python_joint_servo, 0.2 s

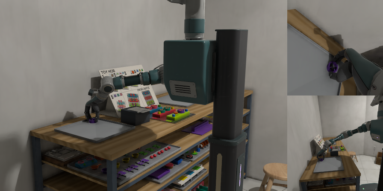R joints 68 29 -81 70 43 -56 52, 705 -109 23, -1 -1 -100, 100 -1 -1, 35, tips 15 21 124, 23 71 125, 6 70 125, -10 40 65, -21 39 58. Torso joints 687. Base. Camera -500 1061 484, 58 -79 -20, -80 -59 0
arm.servo_j([1.184, 0.498, -1.412, 1.214, 0.754, -0.985, 0.910])
arm.gripper.move(0.035)
arm.move_thumb(0.015, 0.021, 0.124)
arm.move_index(0.023, 0.071, 0.125)
arm.move_middle(0.006, 0.070, 0.125)
arm.move_ring(-0.010, 0.040, 0.065)
arm.move_little(-0.021, 0.039, 0.058)
torso.move(0.687)
base.move(0.000, 0.000, 0.000)

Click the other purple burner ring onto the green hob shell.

arm.servo_j([1.194, 0.503, -1.406, 1.226, 0.762, -1.000, 0.905])
arm.gripper.move(0.019)
arm.move_thumb(0.017, 0.047, 0.117)
arm.move_index(0.023, 0.058, 0.122)
arm.move_middle(0.005, 0.058, 0.121)
arm.move_ring(-0.010, 0.040, 0.062)
arm.move_little(-0.021, 0.039, 0.056)
